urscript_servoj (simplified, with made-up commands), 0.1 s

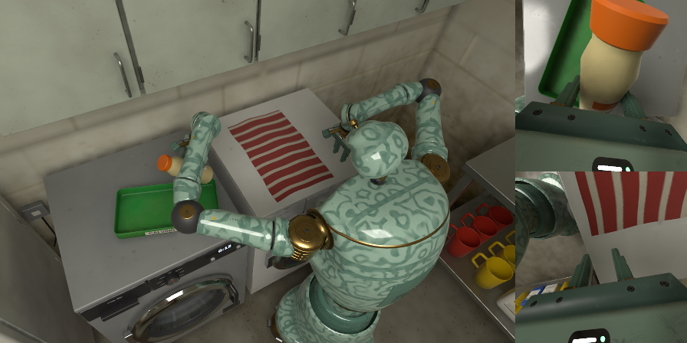R joints 124 44 -100 132 135 -100 30, 378 -151 109, 0 0 -100, 100 -5 0, 38. L joints 110 57 -83 97 134 -147 -3, 539 405 162, 8 38 -92, 99 -13 4, 66. Torso joints 233. Base. Camera -198 601 1105, 51 -34 -79, -50 -86 5
right: servoj([2.1620, 0.7599, -1.7513, 2.3031, 2.3611, -1.7490, 0.5182])
right: rq_move(167)
left: servoj([1.9196, 1.0001, -1.4461, 1.7011, 2.3344, -2.5719, -0.0552])
left: rq_move(103)
set_torso([0.233])
set_base([0.000, 0.000, 0.0000])

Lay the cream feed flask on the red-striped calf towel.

right: servoj([2.1649, 0.7630, -1.7504, 2.3091, 2.3623, -1.7482, 0.5210])
left: servoj([1.9552, 0.9255, -1.4752, 1.7070, 2.4121, -2.4640, 0.0037])
left: rq_move(116)
set_base([0.000, 0.000, -0.0002])
